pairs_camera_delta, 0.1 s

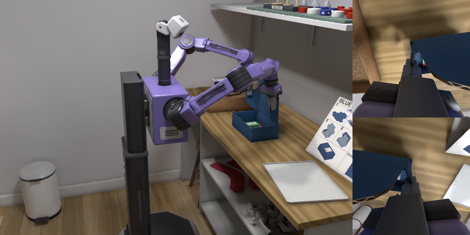R 484 -53 1736, 17 88 44, 57 27 -78, 5. L 417 -141 1964, 18 91 37, -7 39 -92, 6. Base. Camera 778, -1 -93 -37

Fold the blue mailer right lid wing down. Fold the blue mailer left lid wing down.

R: position x=-10 y=+0 z=+8 rotation rx=+1.7 ry=+10.8 rz=+1.9 grip=-5 | L: position x=-4 y=+7 z=-9 rotation rx=-0.7 ry=-8.8 rz=-6.2 grip=-6 | base forward=+0 left=+0 turn_left=+0.0
